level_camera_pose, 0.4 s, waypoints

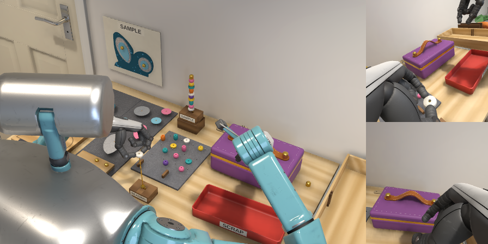R 158 805 903, -31 87 39, 78 0 63, 13, tips 15 27 124, 16 67 126, 6 44 74. L -126 868 970, 30 88 -37, -83 4 -56, 7, tips 18 -31 107, 18 -62 108, 6 -44 67. Base. Camera 1026, 0 61 79, 100 0 0
R539701476469587539578500563013t500500500i500500500m500500500 L469717493530588463417504444007t500500500i500500500m500500500 B500500500

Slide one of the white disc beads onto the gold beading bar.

L469733493529588462417503444004t500498499i501504498m500500499
